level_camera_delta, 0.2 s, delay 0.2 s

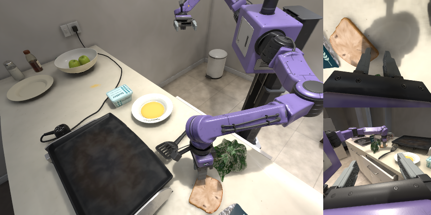R 117 354 983, 8 7 -99, -99 -6 -8, 94. L 98 595 257, 3 98 -18, -16 18 97, 32. Camera 622, -5 71 70, 100 7 0

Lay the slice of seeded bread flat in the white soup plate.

R500500500 L500512500
